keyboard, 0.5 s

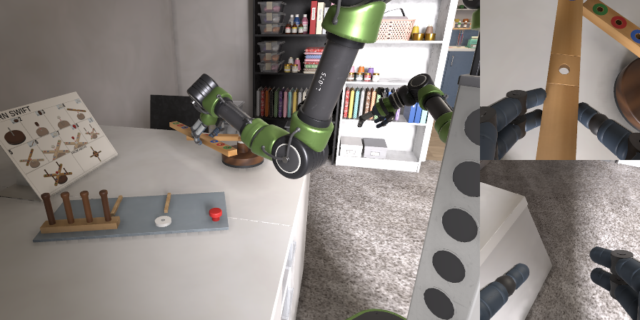R 499 365 1276, -17 71 69, 97 0 24, 59, tips 0 -39 145, 12 37 146, -12 37 146. L -125 359 1104, -36 81 46, 81 3 58, 26, tips 0 22 144, 12 -21 147, -12 -21 146. Base. Camera 511, 0 37 93, 100 1 0

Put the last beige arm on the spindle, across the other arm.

L> d50 w63 k1 e21 x15
